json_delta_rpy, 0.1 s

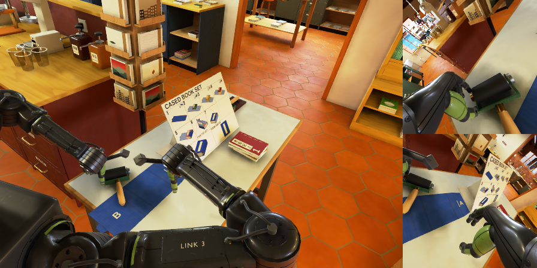R 418 -245 141, 0 0 -100, 96 27 0, 50, tips 15 14 124, 24 79 126, 6 80 126, -10 40 66, -22 40 59. L 441 71 23, 3 3 -100, -70 -71 -5, 23, tips 16 -19 125, 15 -71 125, 6 -43 74, -10 -40 66, -22 -39 59. Base. Camera -120 -442 778, 77 18 -61, 28 -96 7

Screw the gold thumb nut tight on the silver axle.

{"right": {"position": {"x": -0.3, "y": -0.3, "z": 0.1}}, "left": {"position": {"x": 0.6, "y": 0.3, "z": -0.1}, "rotation": {"roll": -2.9, "pitch": 2.7, "yaw": 0.0}, "grip": 0.20}}
